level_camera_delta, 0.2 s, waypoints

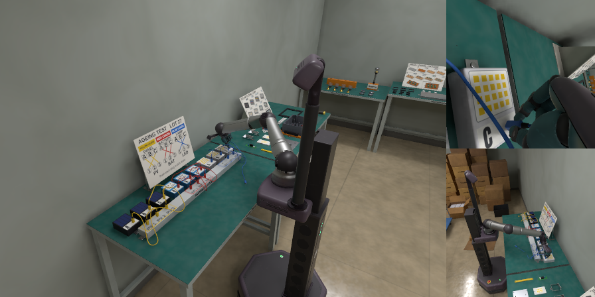R 40 974 1863, 40 92 6, -13 -1 99, 0, tips 15 39 123, 16 59 125, 6 45 63, -11 43 56, -22 42 51. Base. Camera 1040, 0 47 88, 100 0 0

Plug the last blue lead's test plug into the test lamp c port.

R500498500t500499500i500501500m500500501r500500500l500500500 B500500500
